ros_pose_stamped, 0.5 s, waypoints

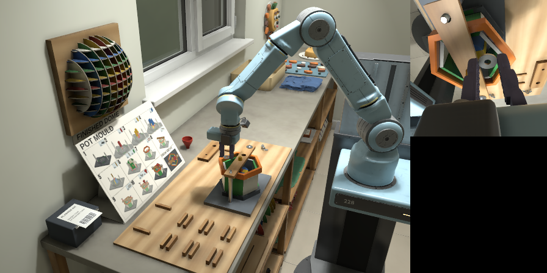R 248 -442 176, 0 0 -100, -2 -100 0, 23. Base. Camera 1232 -65 784, -80 -38 -45, -42 91 -2
pose: {position: {x: 0.2479, y: -0.4417, z: 0.1764}, orientation: {x: 1.000, y: -0.008, z: 0.000, w: 0.001}}
gripper: {position: 0.0226}
base: {forward: 0.0000, left: 0.0000, turn_left: 0.000}

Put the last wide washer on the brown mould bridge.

pose: {position: {x: 0.2985, y: -0.4065, z: 0.1675}, orientation: {x: 0.991, y: 0.131, z: 0.001, w: -0.001}}
gripper: {position: 0.0002}
base: {forward: -0.0001, left: 0.0000, turn_left: 0.000}
